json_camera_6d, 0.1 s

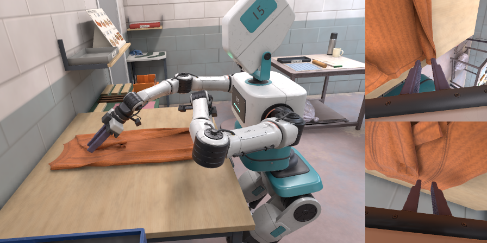R -370 103 1028, -70 70 18, 31 51 -80, 25. L 126 22 1142, 24 39 89, -7 -90 42, 25. Base. Camera 694, -5 -90 -43
{"right": {"position": [-0.370, 0.103, 1.028], "rotation": [0.650, 0.504, 0.568, 0.306, 0.511, -0.803], "gripper": 0.025}, "left": {"position": [0.126, 0.022, 1.142], "rotation": [-0.968, 0.166, 0.189, -0.073, -0.905, 0.419], "gripper": 0.025}, "base": [0.000, 0.000, 0.000]}

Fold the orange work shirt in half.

{"right": {"position": [-0.358, 0.084, 1.009], "rotation": [0.648, 0.506, 0.569, 0.307, 0.510, -0.803], "gripper": 0.025}, "left": {"position": [0.126, 0.015, 1.110], "rotation": [-0.967, 0.165, 0.194, -0.070, -0.904, 0.423], "gripper": 0.025}, "base": [0.000, 0.000, 0.000]}
